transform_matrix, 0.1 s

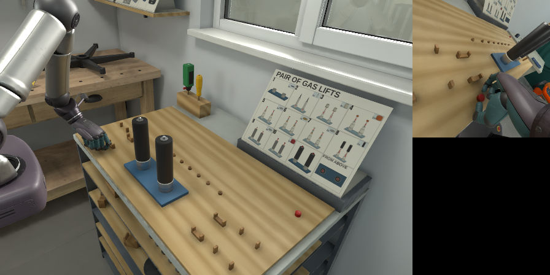R 376 251 12, 0 1 -100, 57 -82 -1, 15, tips 17 26 107, 17 68 108, 6 43 74, -10 40 66, -21 40 59. Base. Camera 101 -680 629, 57 64 -52, 77 -64 5
matrix: 0.823 0.569 -0.001 0.376 0.569 -0.823 0.008 0.251 0.004 -0.007 -1.000 0.012; gripper: 0.015; thumb: 0.017 0.026 0.107; index: 0.017 0.068 0.108; middle: 0.006 0.043 0.074; ring: -0.010 0.040 0.066; little: -0.021 0.040 0.059
base: 0.000 0.000 0.000

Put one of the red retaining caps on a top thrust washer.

matrix: 0.822 0.569 0.000 0.376 0.569 -0.822 0.008 0.251 0.004 -0.007 -1.000 0.009; index: 0.017 0.069 0.108
